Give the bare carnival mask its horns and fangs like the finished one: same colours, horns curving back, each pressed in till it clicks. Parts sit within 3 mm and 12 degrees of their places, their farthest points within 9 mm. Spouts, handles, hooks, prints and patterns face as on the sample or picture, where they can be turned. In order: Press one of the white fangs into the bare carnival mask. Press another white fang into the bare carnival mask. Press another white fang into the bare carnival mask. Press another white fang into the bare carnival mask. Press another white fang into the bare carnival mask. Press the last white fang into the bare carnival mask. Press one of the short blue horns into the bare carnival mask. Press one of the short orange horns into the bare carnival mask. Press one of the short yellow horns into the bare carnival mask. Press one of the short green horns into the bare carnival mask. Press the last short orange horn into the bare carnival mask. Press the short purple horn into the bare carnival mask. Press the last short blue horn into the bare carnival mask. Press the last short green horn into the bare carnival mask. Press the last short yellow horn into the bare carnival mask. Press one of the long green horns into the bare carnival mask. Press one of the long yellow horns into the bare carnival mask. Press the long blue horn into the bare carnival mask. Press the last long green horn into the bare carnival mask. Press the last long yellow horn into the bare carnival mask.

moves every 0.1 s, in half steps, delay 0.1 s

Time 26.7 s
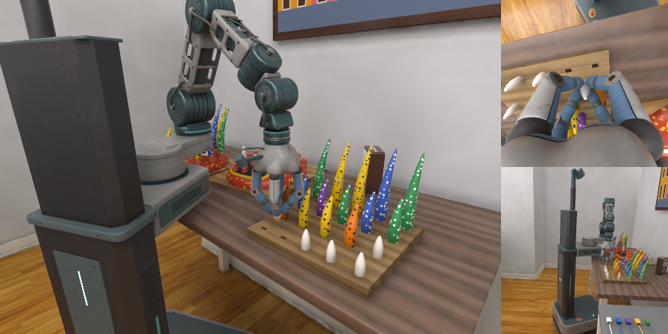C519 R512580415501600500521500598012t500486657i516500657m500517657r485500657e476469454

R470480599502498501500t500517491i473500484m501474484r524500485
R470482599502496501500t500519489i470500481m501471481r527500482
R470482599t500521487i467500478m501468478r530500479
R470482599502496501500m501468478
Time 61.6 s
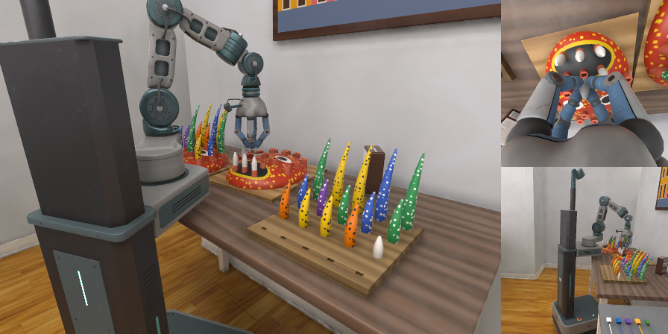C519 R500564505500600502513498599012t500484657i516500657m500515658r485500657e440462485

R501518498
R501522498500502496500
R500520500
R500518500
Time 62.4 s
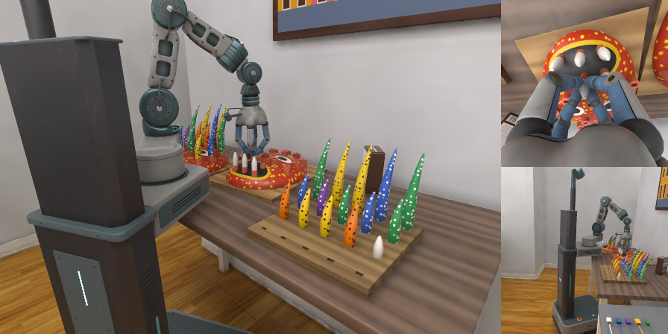C519 R500571505502600502513497599012t500484657i516500657m500515658r485500657e443463486

R501514498
R502514501
R500514500
R500518500
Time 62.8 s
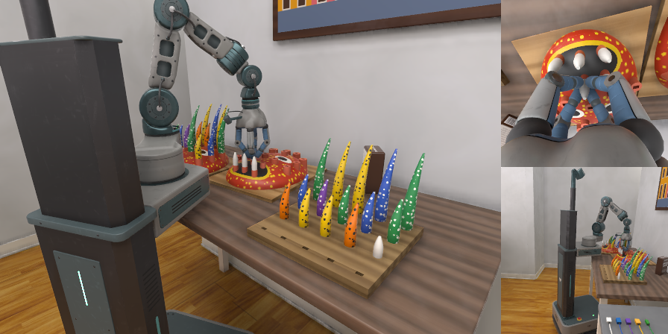C519 R500573505502600502513497599011t500484657i516500657m500515657r485500657e445463487

R500522500
R501520498
hold
hold
R501510498
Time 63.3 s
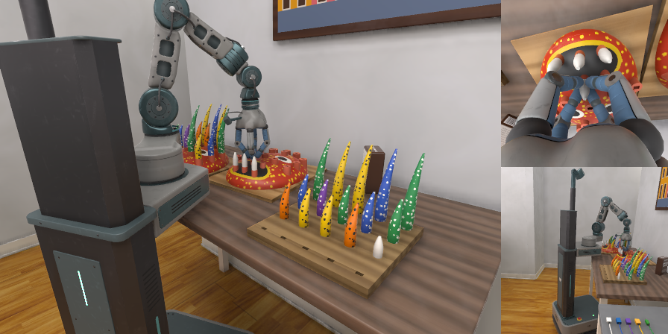C519 R500574505503600503513497599011t500485656i516500657m500515657r485500657e445463487

R501500498
R501500498
R501500498t500516491i475500485m500475484r525500484
Rt500506498i491500496m500491496r509500496
R501502498t500499500i501500500m500501500r499500500
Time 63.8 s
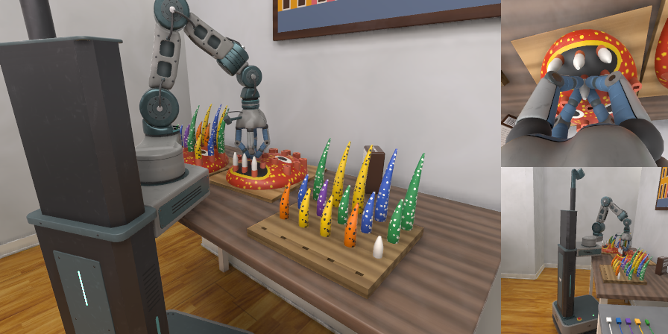C519 R500574505502600502513497599013t500484657i517500657m500516658r484500657e445463487

R501500498t500497500i503500500m500503500r497500500
R501496498t500495499i505500499m500505499r495500499
R502476496496500503500t500492500i507500499m500508499r492500499
R506452492496500504500t500494501i506500500r493500500
R523442469t500497501i503500500m500504500
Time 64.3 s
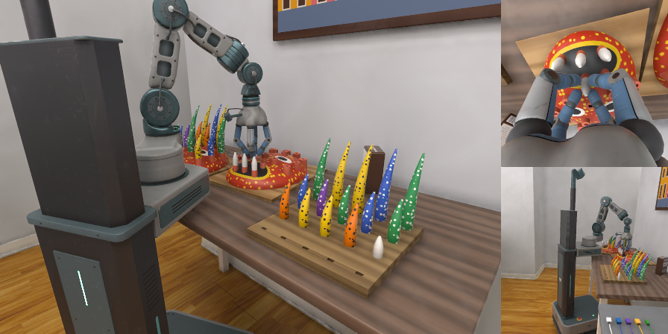C519 R500570504501600501513499599026t500477657i523500657m500522657r478500657e444463487

R540446444i501500501
R553462422
R560480412499502502500
R562494408
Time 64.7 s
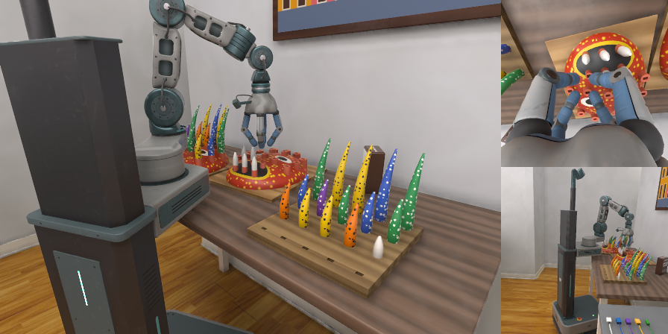C519 R509560491500600500514499599030t500476657i525500657m500525657r475500657e444462484

R563500406500502500500
R561502406
R561504406498502499500
R560504405
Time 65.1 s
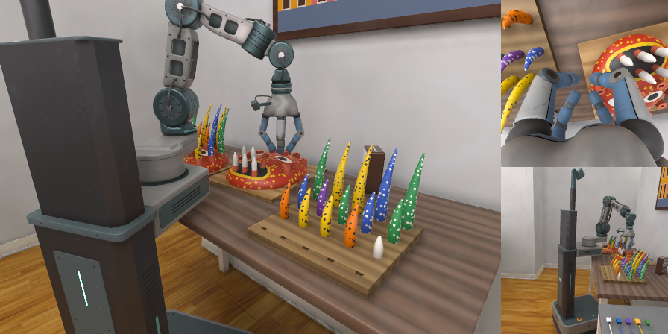C519 R523560471500600501515499599030t500476657i525500658m500525657r475500657e457463480

R556504403498502499500
R552504401500504500500e561518464
R552504403e561520459
R550504402e561518455
